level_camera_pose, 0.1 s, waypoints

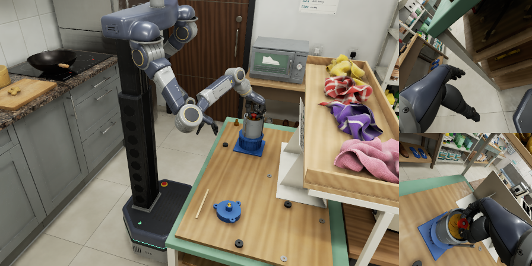R 268 656 1215, 0 100 0, 99 0 17, 19, tips 14 29 124, 23 64 125, 5 62 124, -10 41 59, -21 40 53. L 63 986 1572, 0 100 0, -100 0 1, 96, tips 15 12 123, 21 -106 124, 4 -106 125, -13 -107 122, -28 -104 102. Base. Camera 1655, 1 53 85, 100 -2 0
R567664554500600500599500517019t500500500i500500500m500500500r500500500l500500500 L516746643500600500400500501096t500500500i500500500m500500500r500500500l500500500 B500500500

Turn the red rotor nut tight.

R567664554501600500599499515004t505516496i499493498m500494498r500500499 L516746643500600500400500503096
